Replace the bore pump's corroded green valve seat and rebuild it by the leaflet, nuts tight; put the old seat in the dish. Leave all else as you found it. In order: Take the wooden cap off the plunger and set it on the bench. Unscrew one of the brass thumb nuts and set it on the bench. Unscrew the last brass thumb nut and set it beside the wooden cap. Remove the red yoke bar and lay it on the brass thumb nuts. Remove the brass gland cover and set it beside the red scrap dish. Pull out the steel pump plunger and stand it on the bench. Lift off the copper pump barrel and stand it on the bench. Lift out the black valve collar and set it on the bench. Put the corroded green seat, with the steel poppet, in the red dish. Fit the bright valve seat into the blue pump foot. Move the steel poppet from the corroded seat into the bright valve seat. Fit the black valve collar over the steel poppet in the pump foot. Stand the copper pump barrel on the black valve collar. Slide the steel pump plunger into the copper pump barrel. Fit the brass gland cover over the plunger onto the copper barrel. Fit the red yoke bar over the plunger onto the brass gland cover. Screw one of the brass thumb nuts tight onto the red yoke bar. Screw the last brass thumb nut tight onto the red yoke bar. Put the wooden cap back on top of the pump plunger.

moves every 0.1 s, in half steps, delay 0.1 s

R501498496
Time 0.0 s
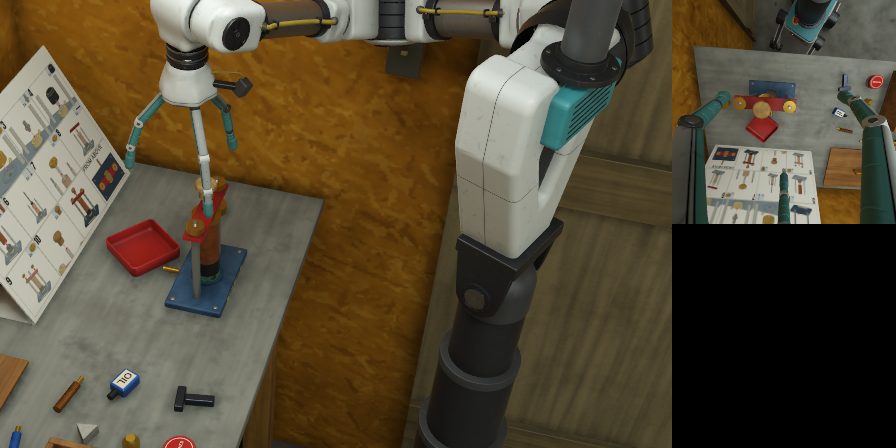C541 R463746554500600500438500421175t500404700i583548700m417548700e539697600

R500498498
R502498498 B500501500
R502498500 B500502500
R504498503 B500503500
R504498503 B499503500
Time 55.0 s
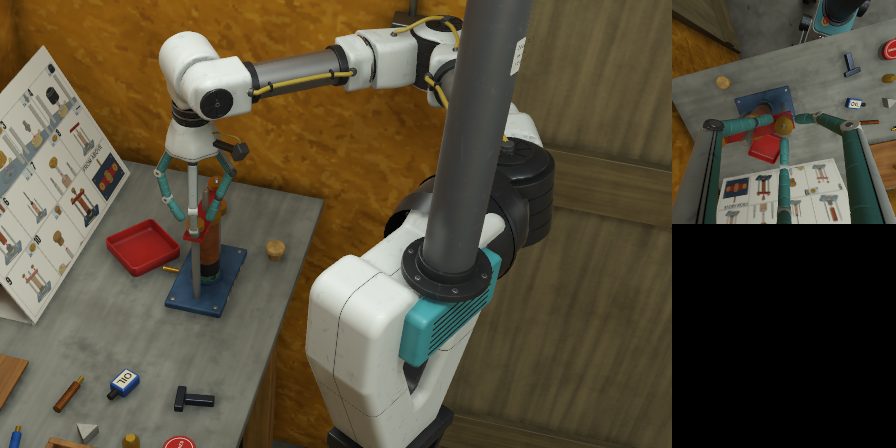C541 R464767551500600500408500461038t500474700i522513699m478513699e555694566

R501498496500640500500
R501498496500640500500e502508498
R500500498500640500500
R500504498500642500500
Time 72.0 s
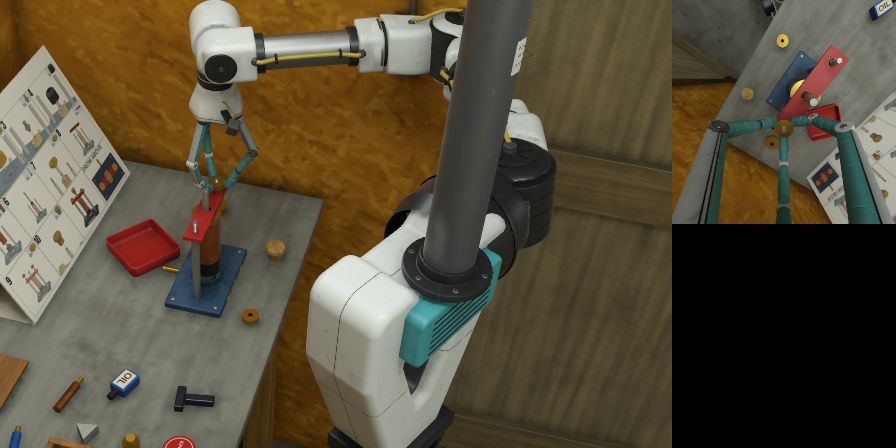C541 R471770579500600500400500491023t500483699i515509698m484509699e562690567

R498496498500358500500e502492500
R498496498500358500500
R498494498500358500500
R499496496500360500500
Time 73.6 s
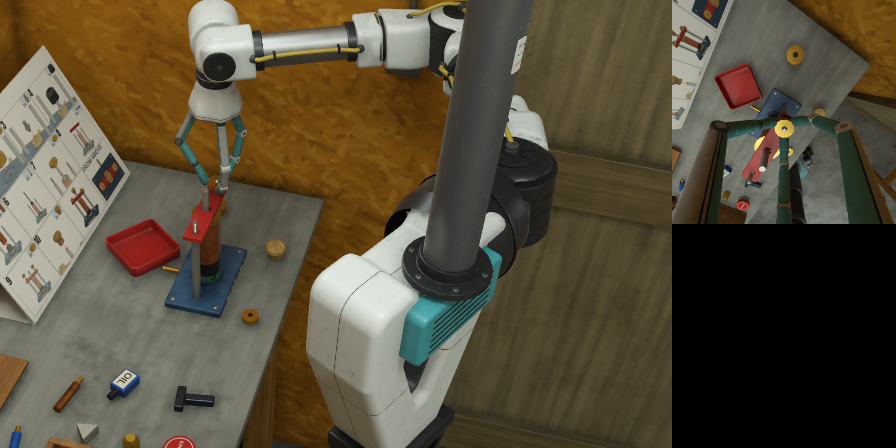C541 R470770579500600500599500486023t500483699i516509699m484509699e561688567

hold
hold
R501496496500504500500t500509498i488493496m512493496
R501496496500510500500t500499500i500500501m500500501
R501496496500530500500i501500500m499500500
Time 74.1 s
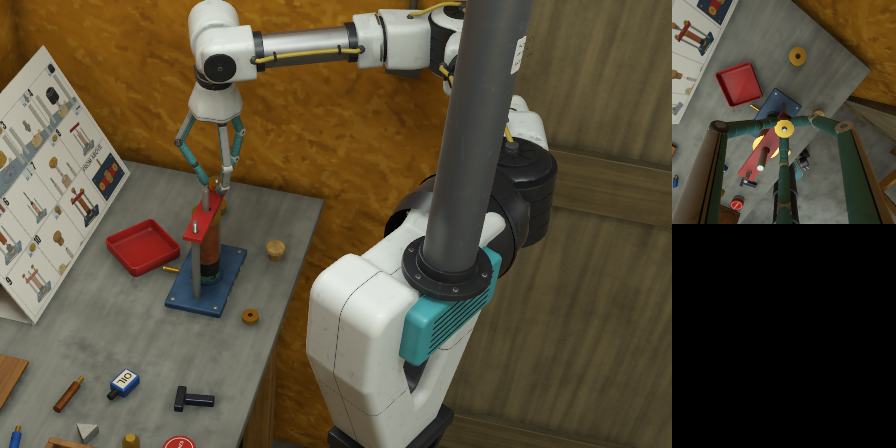C541 R470770579500600500599500486024t500482699i516509699m484510699e561688567

R501496496500554500500t500499500i501501500m499500500e502496500
R501492496500586500500t500499499i501501499m498501499
R500486498500610500500t500498499i501502499
R501484496500626500500t500495500i503503500m496502500
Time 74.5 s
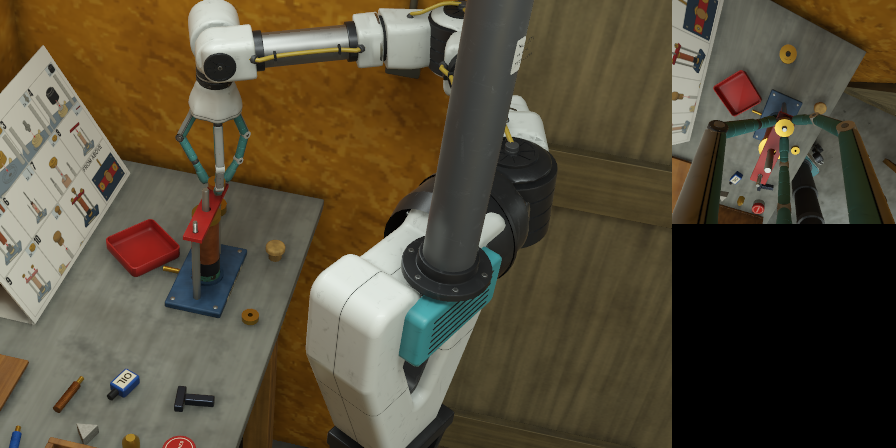C541 R470769579500600500589500454030t500480699i519510699m482511699e561687567

R501484496500634500500
R501488496500638500500t500497501e502498500
R500492498500638500500i501500500
R500494498502638500500
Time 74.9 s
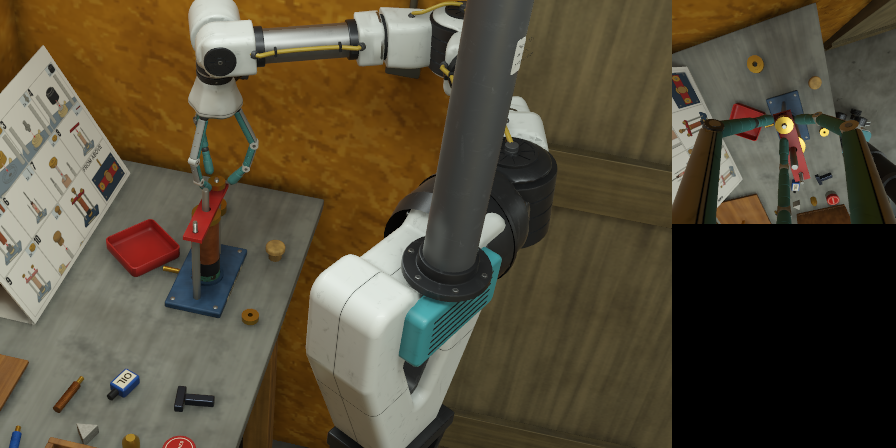C541 R470767579500600500525500403038t500475699i522513699m478513699e561687567

R500498498500638500500
R501498496500638500500e500502500
R501498496500638500500
R501496496500638500500
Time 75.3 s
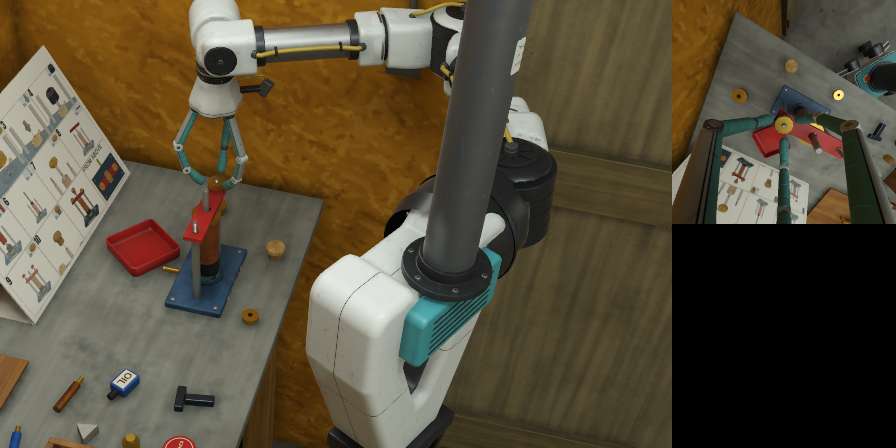C541 R470767579500600500458500409038t500475699i522513699m478513699e562688567

R501498496500638500500
R500498498500638500500
R500498498500638500500e500504500
R501498496500638500500
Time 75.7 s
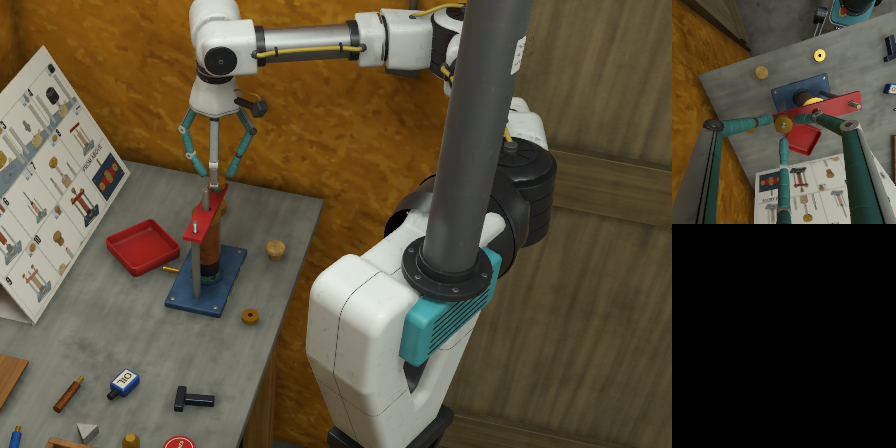C541 R470767579500600500406500465038t500475699i522513699m478513699e562689567

R501496496500638500500
R501496496500638500500
R500496498500638500500e500500500
R500498498500638500500
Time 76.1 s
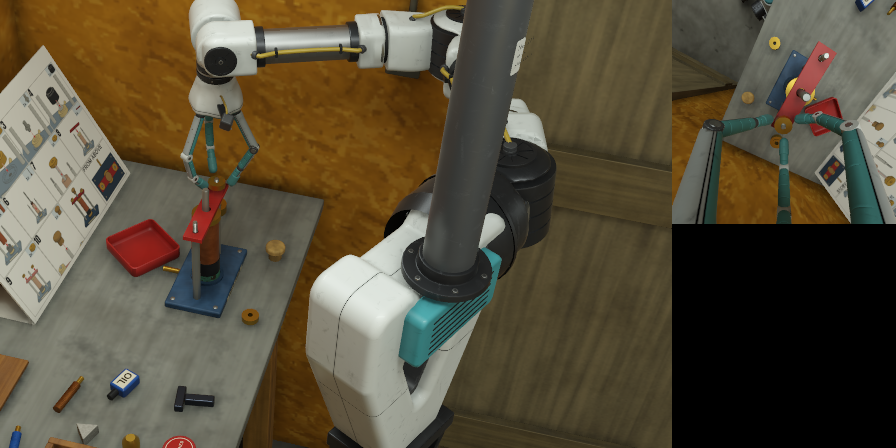C541 R470767579500600500409500541038t500475699i522513699m478513699e562690567

R501498496500638500500
R501498496500638500500
R501496496500638500500
R501498496500638500500e500502500
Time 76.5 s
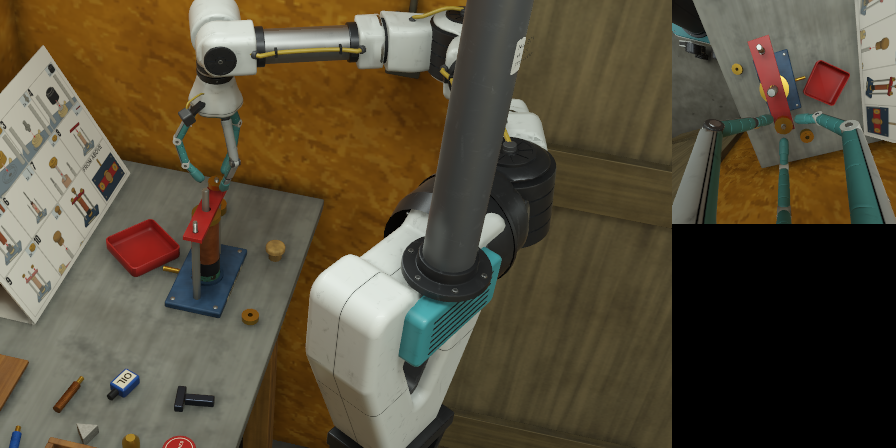C541 R470767579500600500464500593038t500475699i522513699m478513699e562691567

R500498498500638500500
R500502498502638500500
R500506498502638500500
R501510496500638500500
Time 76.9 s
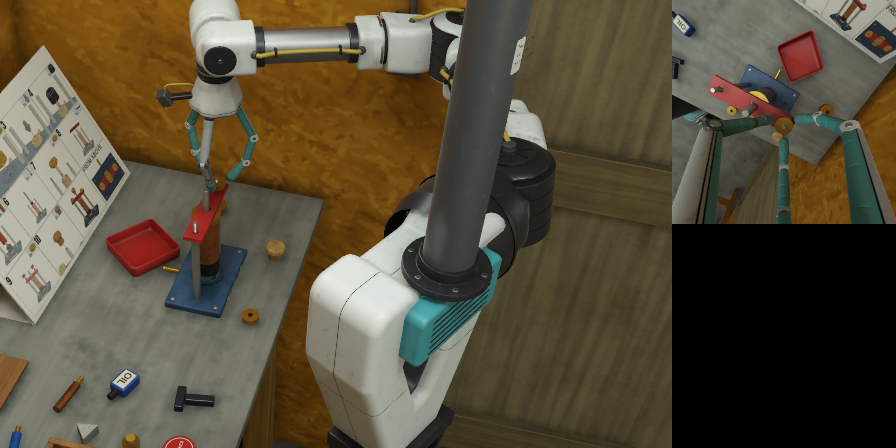C541 R470768579500600500541500591038t500475699i522513699m478513699e562691567

R501510496500630500500e502512498
R501508496500594500500e498506500
hold
hold
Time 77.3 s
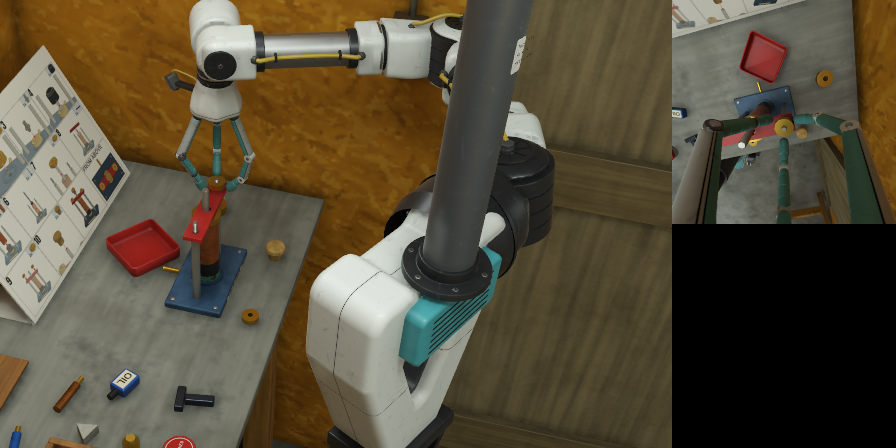C541 R471770579500600500588500548038t500475699i522513699m478513699e562693566

R501498496500506500500
hold
hold
hold
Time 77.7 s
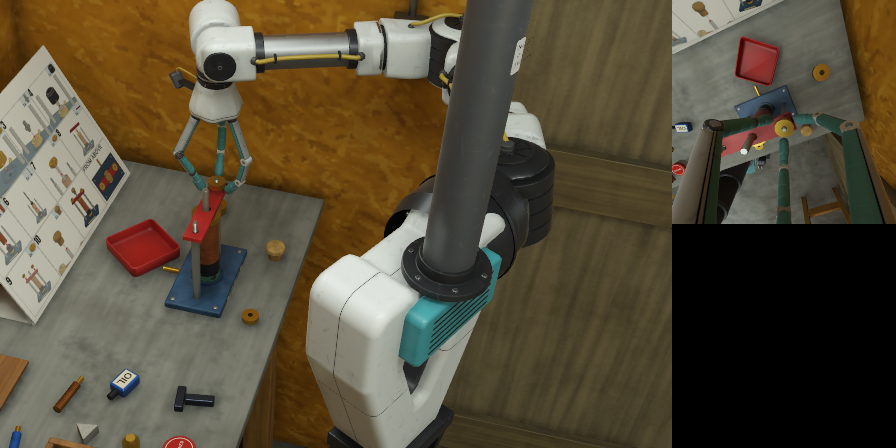C541 R471770579500600500590500543038t500475699i522513699m478513699e562693566

Rt500504500i496498500m504498500
R500496498502496500500
R500496498502492500500t500505500i496498500m504498500
R501496496500482500500t500504500i496498500m504498500
R501498496500464500500t500504500i496498500m504498500
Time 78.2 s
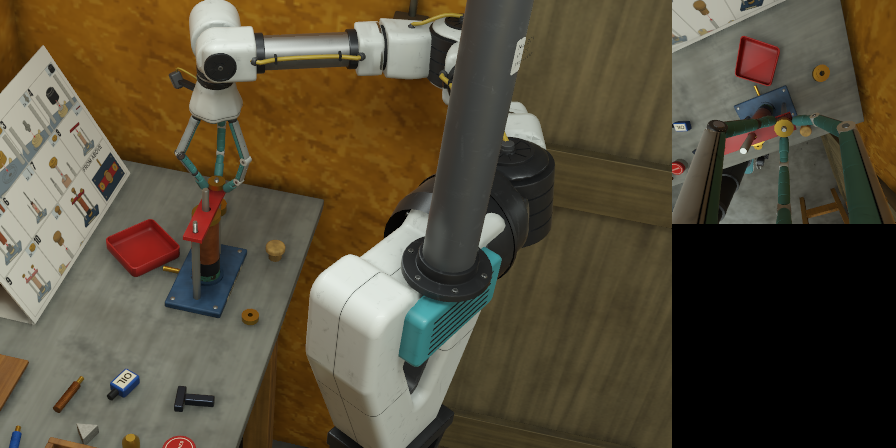C541 R471770579500600500588500547028t500480699i518510699m482510699e562693566

R501498496500444500500t500501500i500499500m500499500
R501498496500414500500t500510496i488492495m513493495
R501498496500390500500t500520492i476485489m526487489e502496500
R500496498500374500500t500527489i467479483m534482483
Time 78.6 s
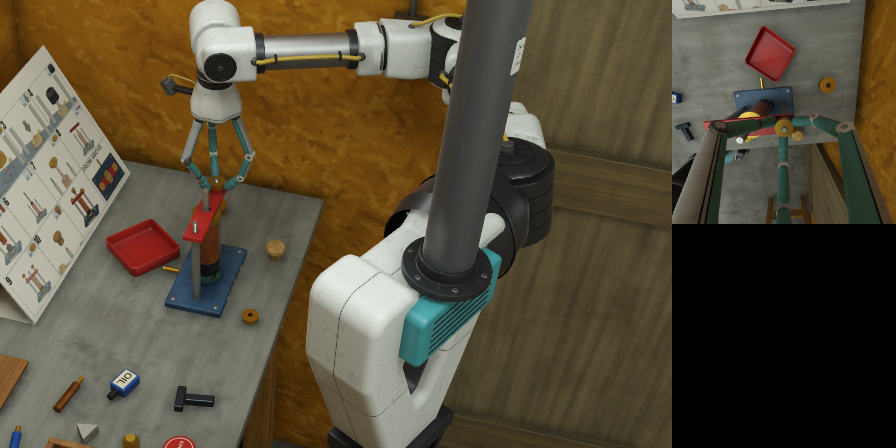C541 R470770579500600500562500579024t500482698i516510699m484509699e562693566

R500496498500366500500m534482484
R500496498500364500500i468479484e502494500
R500494498500364500500t500525491
R500494498500364500500
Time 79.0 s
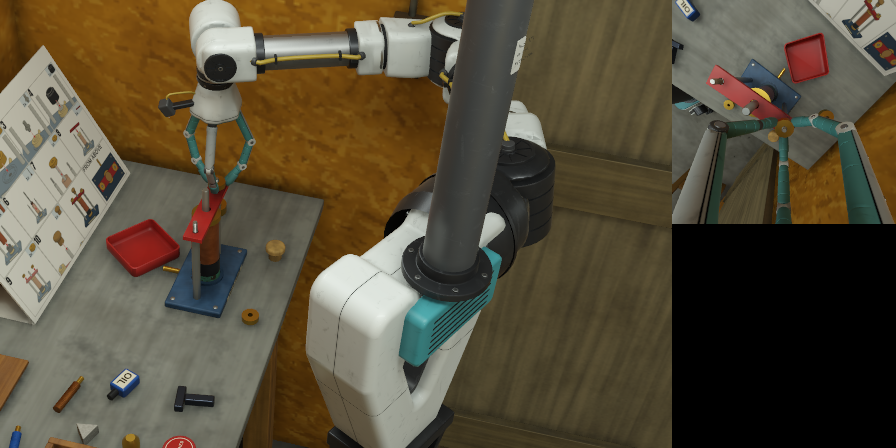C541 R471770579500600500491500600023t500483698i515510698m484509699e562692566

R498494498500362500500e498490502
R498496498500362500500
R498494498500362500500
R498494498500362500500
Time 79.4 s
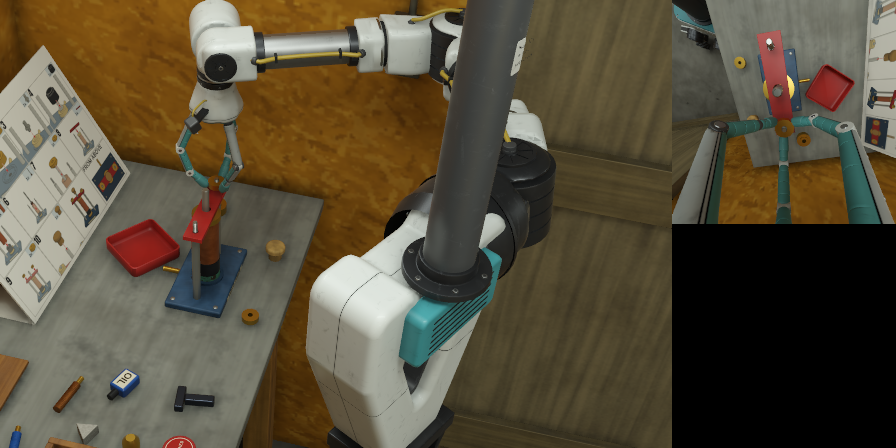C541 R471770579500600500424500564023t500483698i516510698m484509699e562690567

R498494498500364500500e500494500
R498496498500364500500m534484485
R499494496500364500500
R499496496500362500500
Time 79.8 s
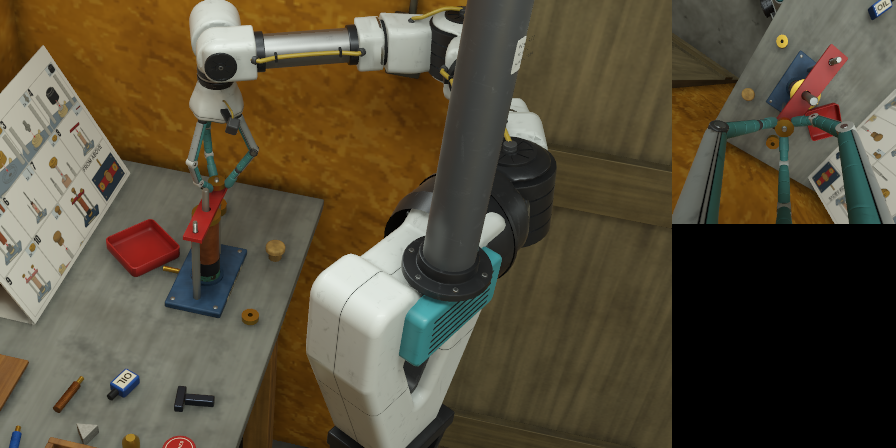C541 R471770579500600500401500483023t500483698i516509699m485509699e562690567

R499496496500362500500e502494500
R499494496500362500500
R499494496500362500500
R499494496500362500500
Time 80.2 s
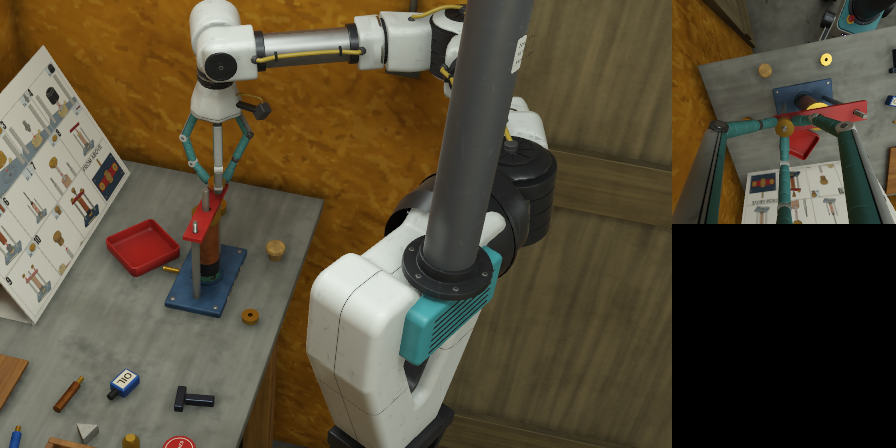C541 R471770579500600500434500425023t500483698i517509699m485510699e562689567

R499494494500362500500i466481484m532482485e502494500
R501496494500364500500
R501494494500364500500
R501496496500364500500e502494500
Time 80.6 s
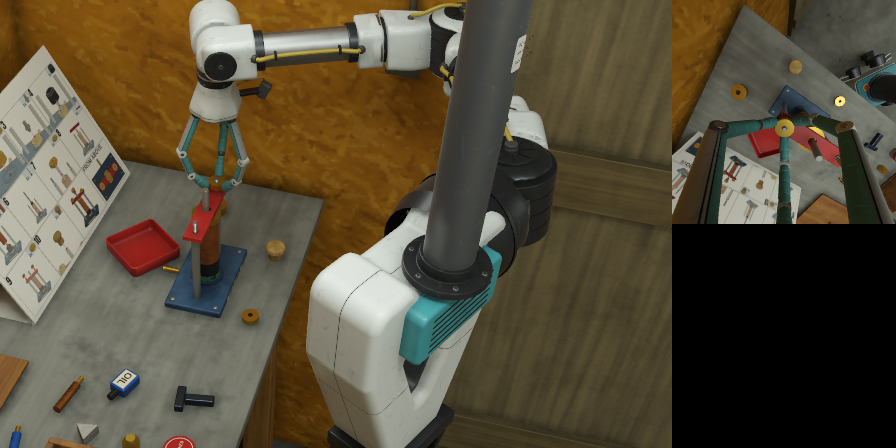C541 R470770579500600500505500400023t500483698i516509699m485509699e561688567

R501494496500362500500
R501494496502362500500
R501494496502362500500
R501494496500362500500e502494500
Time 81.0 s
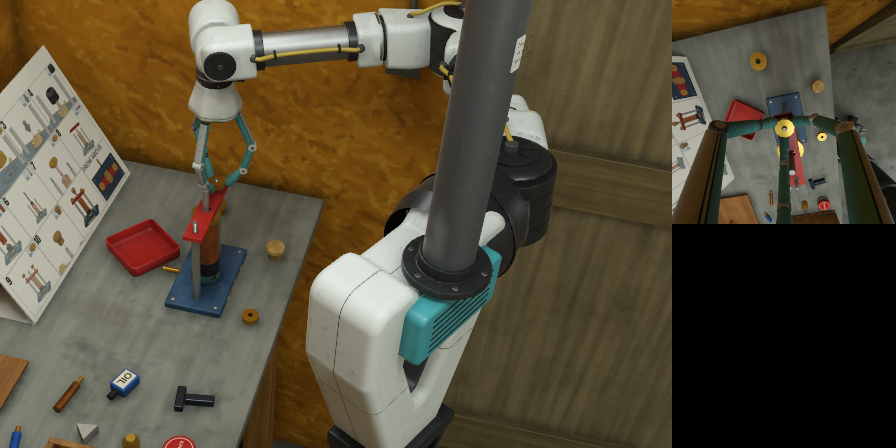C541 R470770579500600500574500432023t500483698i516509699m485509699e561688567

R501494496500370500500
R501494496500406500500
hold
hold
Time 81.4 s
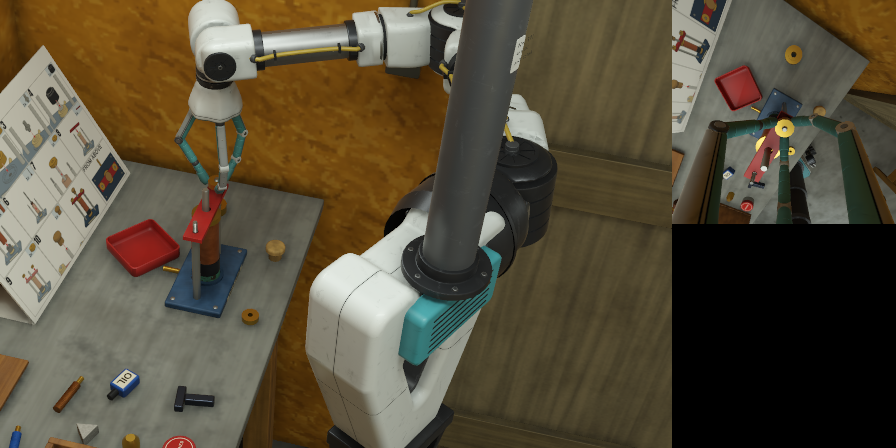C541 R470769579500600500599500484023t500483698i516509699m485509699e561687567

R500496498500494500500
hold
hold
hold
R501496496502504500500t500512496i483490493m517491493
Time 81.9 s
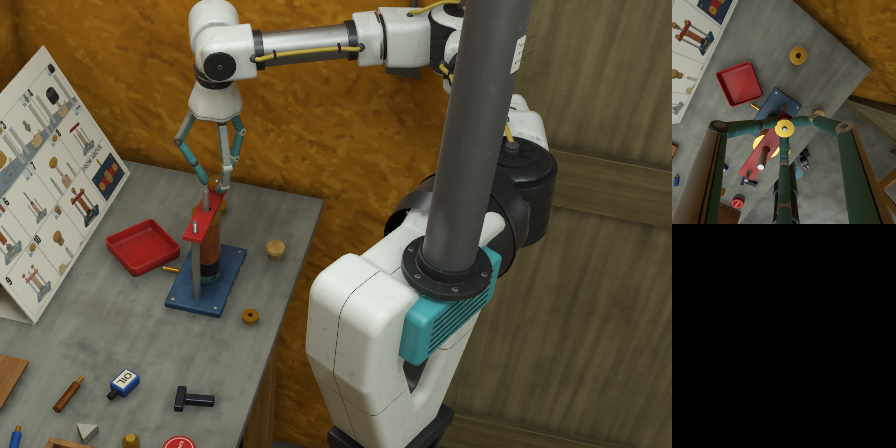C541 R470770579500600500599500487023t500483698i516510699m485509699e561687567

R501496496502510500500t500499500i500500501m501500500
R503494496500530500500i501500500m499500500
R502494498500554500500t500499500i501501500m499500500
R500492498500584500500t500499500i501501499m499500500e502496500
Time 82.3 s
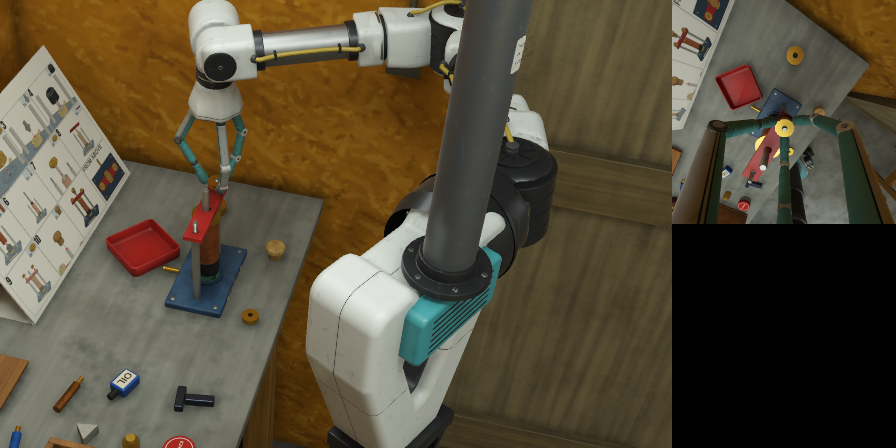C541 R470769579500600500596500473028t500481698i518510699m483511699e561687567

R501490496500610500500t500498500i501502500m498501500
R501486496500626500500t500497500i502502500m497501500
R501486496500634500500
R501488496500638500500m498501500
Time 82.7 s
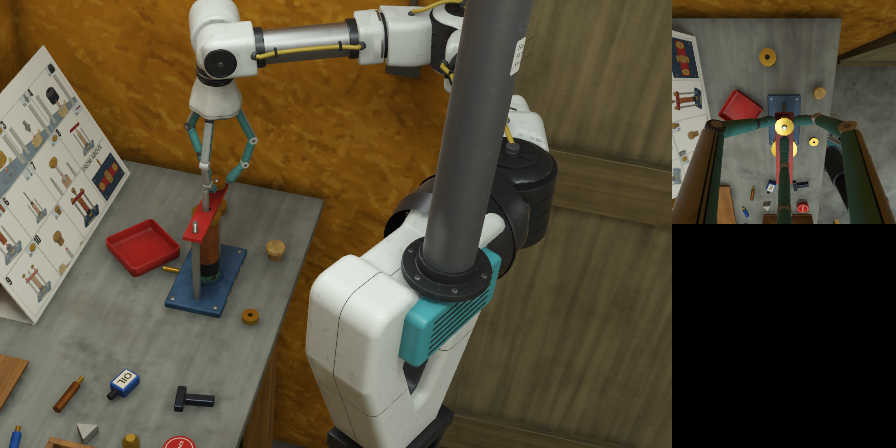C541 R470768579500600500560500420033t500478698i520512699m480512699e562687567

R500492498500638500500t500498500i501500500m498501500e500502500
R500496498500638500500t500498501i502500500e500500500
R500498498500638500500t500498501
R501498496500638500500
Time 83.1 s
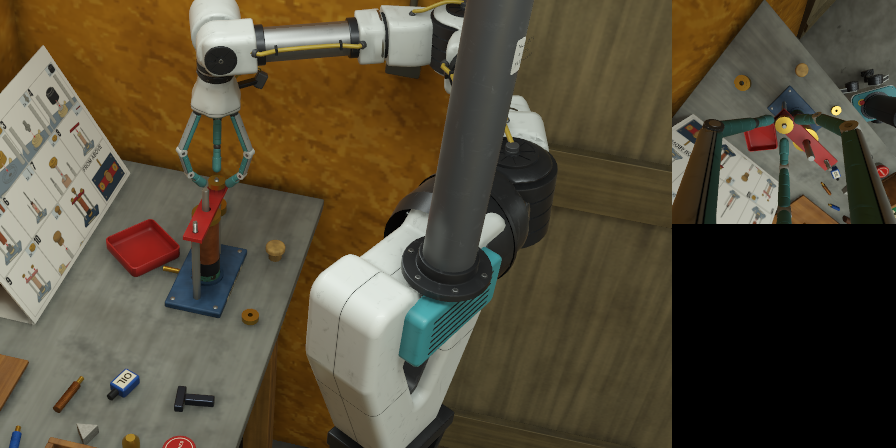C541 R470767579500600500476500403038t500475699i522512699m478513699e562687567

R501498496500638500500
R501496496500638500500e500502500
R501496496500638500500
R501496496500638500500
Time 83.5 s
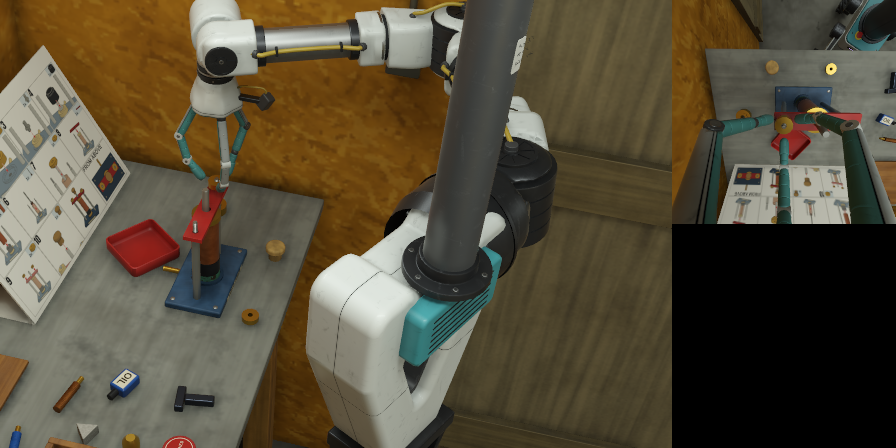C541 R470767579500600500420500440038t500475699i522512699m478513699e562688567

R501498496500638500500
R500498498500638500500e500504500
R501498496500638500500
R501496496500638500500
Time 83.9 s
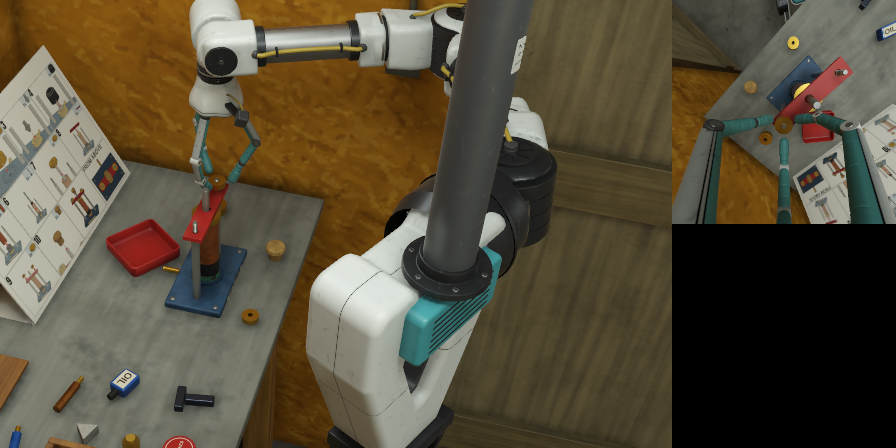C541 R470767579500600500401500513038t500475699i522512699m478513699e562688567

R501496496500638500500
R501498496500638500500e498506500
R500498498500638500500
R500496498500638500500
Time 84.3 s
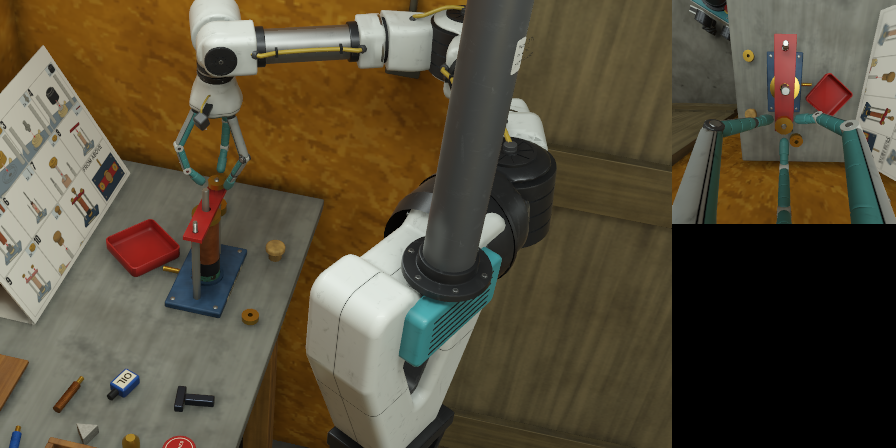C541 R471767579500600500439500579038t500475699i522512699m478513699e562689567

R500496498500638500500e500502500
R501498496500638500500
R501498496500638500500
R501502496502638500500
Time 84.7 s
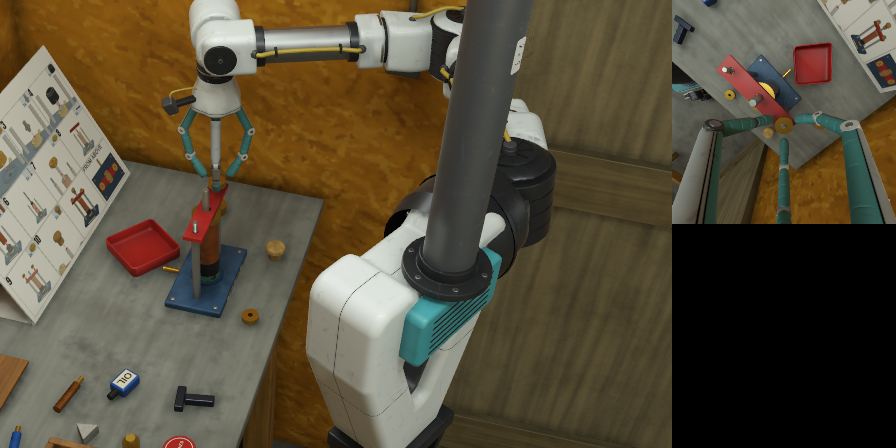C541 R471767579500600500512500599038t500475699i522512699m478513699e562690567

R501506496502638500500e500504500
R501508496502638500500
R498508498500630500500
R500506498500594500500
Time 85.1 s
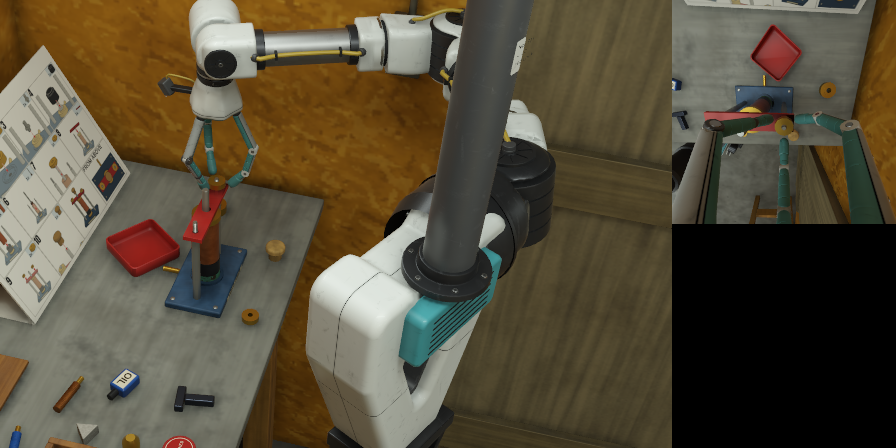C541 R471769579500600500583500556038t500475699i522512699m478513699e562691567

R500502498500552500500
hold
hold
R501498496
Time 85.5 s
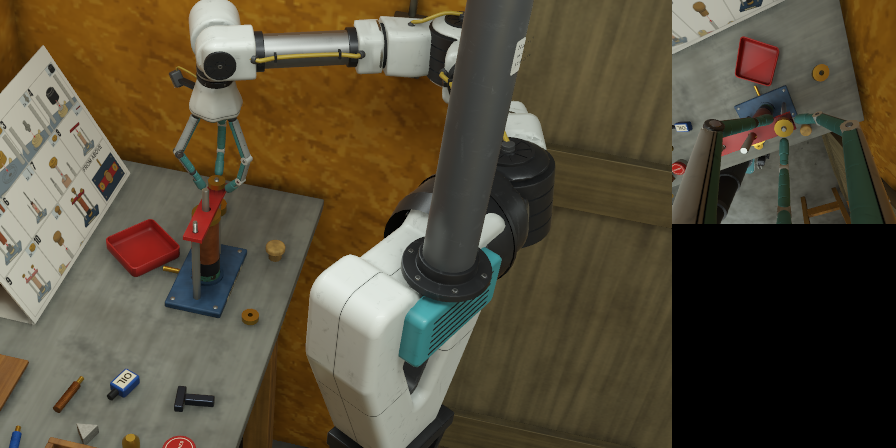C541 R470769579500600500590500543038t500475699i522512699m478513699e562692567

hold
Rt500505500i496498500m504498500
hold
R501498496500494500500t500505500m504498500
R501498496500488500500t500505500i497498500m504497500
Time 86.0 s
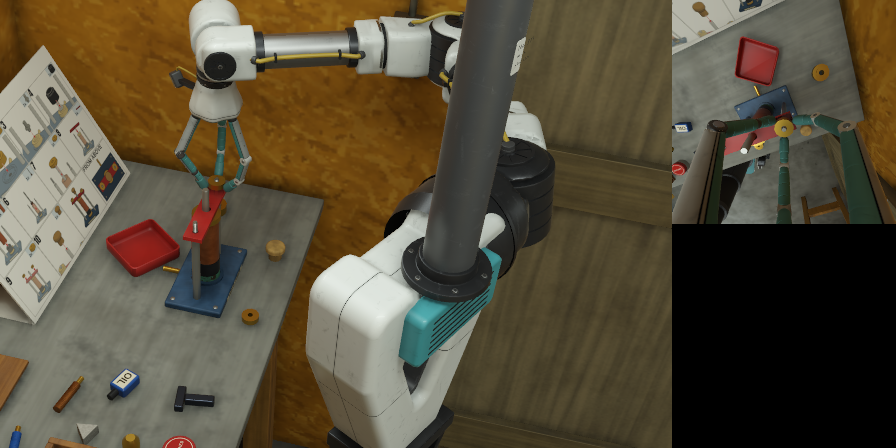C541 R471769579500600500590500544029t500480700i518511699m482511699e562692566

R501496496500474500500t500505500i497498500
R501496496500456500500t500499500i501500500m499500500
R501498496500430500500t500510496i489493496m513493495
R500498498500400500500t500521492i476486490m526486489e502494500
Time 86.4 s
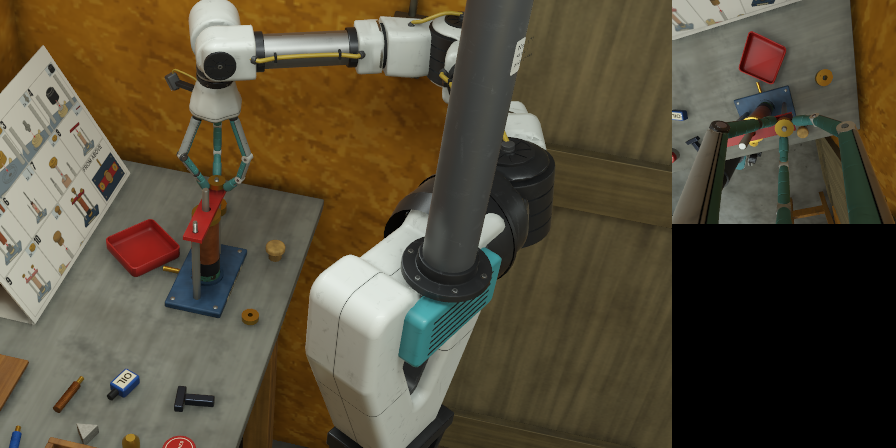C541 R470769579500600500578500562026t500481699i518510699m483509699e562692566

R500496498500380500500t500528489i466480484m535482484
R500496498500368500500
R500496498500366500500m535485484
R500496500500364500500m536486484e502494500
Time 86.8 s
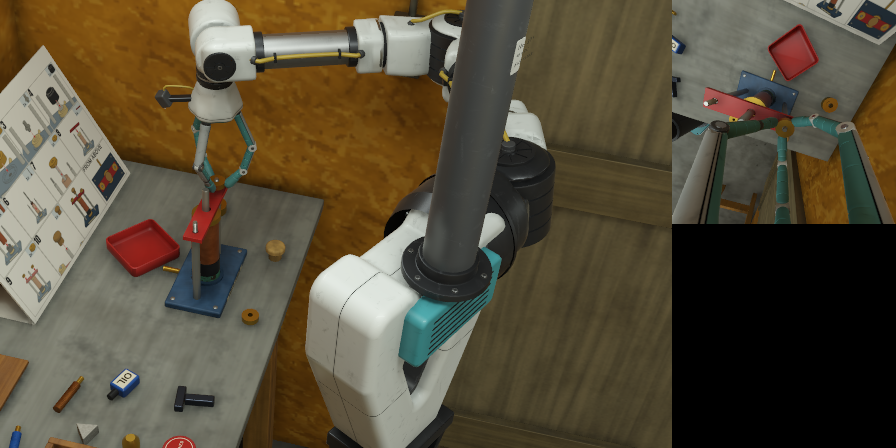C541 R471769579500600500519500598023t500484698i516510699m483507699e562691567

R500496500500364500500i469479484m536487484
R500494500500362500500
R498494500500362502500e504494501
R498494500500362502500
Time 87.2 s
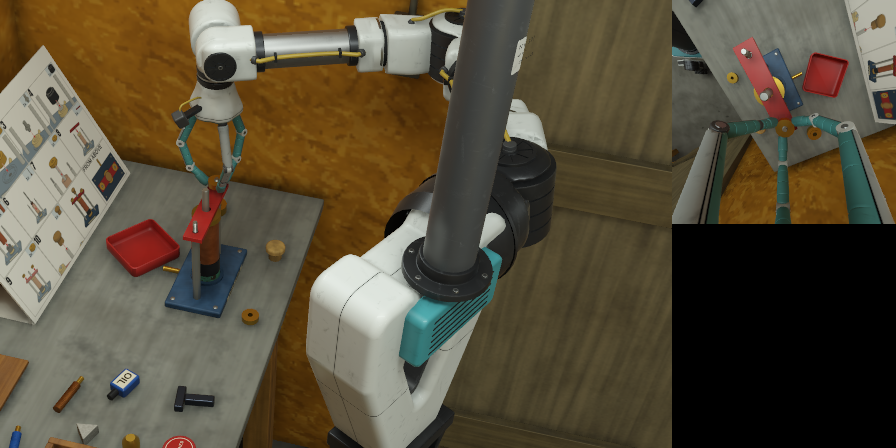C541 R471769579500600500445500584023t500484698i516509698m484507699e562690567

R498494498500364502500m536487484
R496494497500364500500e502490500
R496494497502362500500
R497494495502362500500
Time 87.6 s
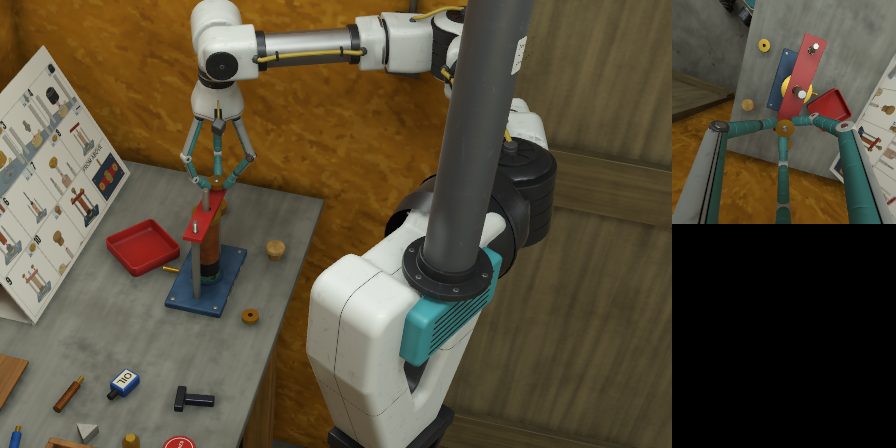C541 R471769579500600500402500522023t500484698i517509699m484508699e562689567

R497494495500362500500
R497496495500362500500t500525491i467480484m536488484
R497496495500362500500e500496500
R497494493500362500500
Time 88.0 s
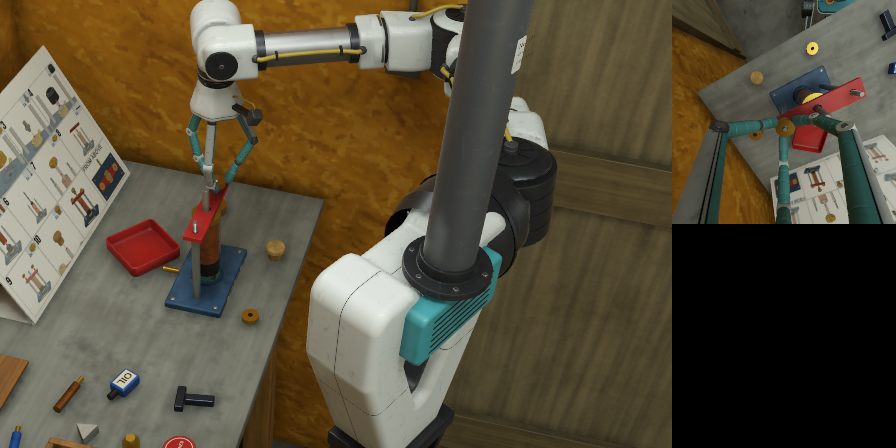C541 R471769579500600500415500447023t500484698i517508699m485509698e562689567

R499494494500364500500i466482485
R499496494500364500500e502496500
R499494492500362500500
R499494492500362500500
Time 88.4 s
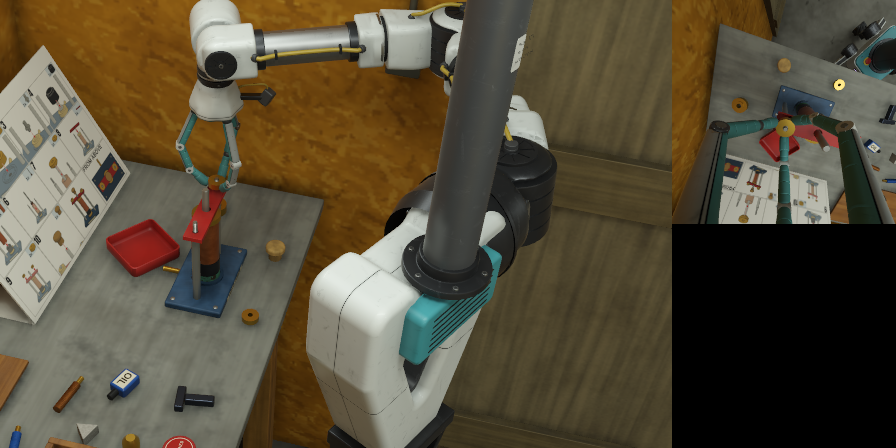C541 R470769580500600500476500403023t500484698i517509699m485509698e562688567

R501496492500362500500t500524491i465481483e502496500
R501496492500362500500e502494500
R501494492500362500500e502492500
R503494494500362500500e502496500
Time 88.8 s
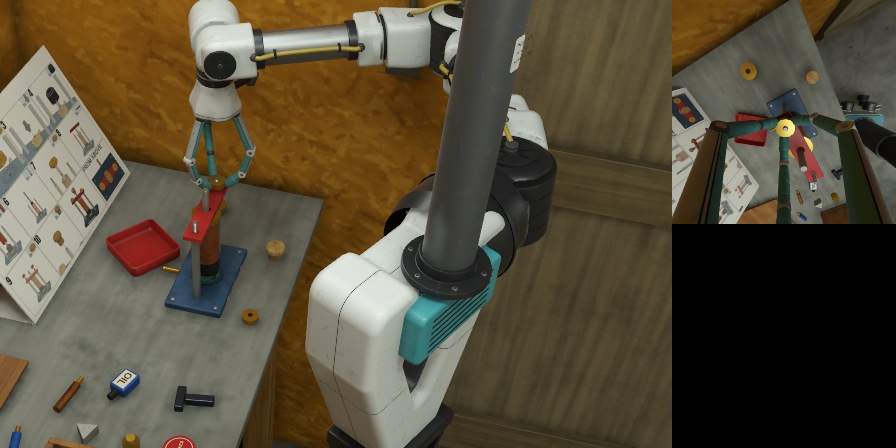C541 R470769579500600500560500420023t500484698i517509699m485509698e561687567

R503496494500364500500i465482483
R503496494502364500500
R503496496502386500500
R505496497500426500500
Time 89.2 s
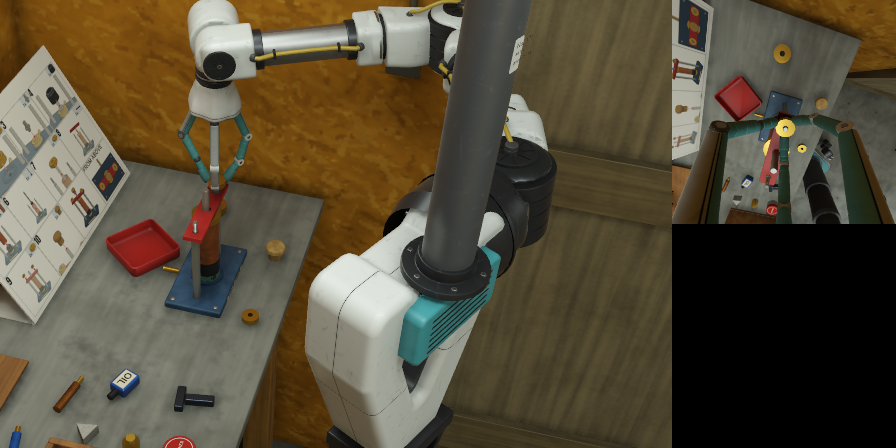C541 R470769579500600500596500472023t500484698i517509699m485509698e561687567

hold
Rm536488484
hold
hold
